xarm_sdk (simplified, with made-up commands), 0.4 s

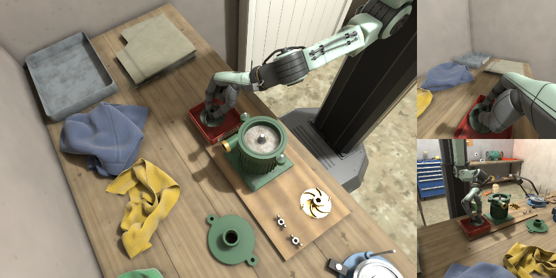R 553 -73 90, 56 7 -83, 17 -98 4, 6, tips 19 38 148, 21 73 150, 8 54 75, -14 52 67. Camera 740 350 756, -16 -45 -88, -87 48 -8
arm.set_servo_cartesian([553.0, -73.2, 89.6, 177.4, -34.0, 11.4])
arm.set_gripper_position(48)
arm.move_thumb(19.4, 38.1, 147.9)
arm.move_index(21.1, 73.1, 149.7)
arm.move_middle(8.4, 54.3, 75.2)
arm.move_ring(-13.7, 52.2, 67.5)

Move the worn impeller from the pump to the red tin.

arm.set_servo_cartesian([551.2, -74.6, 51.7, 177.4, -34.1, 11.4])
arm.set_gripper_position(0)
arm.move_thumb(26.1, 71.5, 134.7)
arm.move_index(27.8, 38.5, 133.3)
arm.move_middle(8.4, 54.4, 75.2)
arm.move_ring(-13.6, 52.3, 67.5)
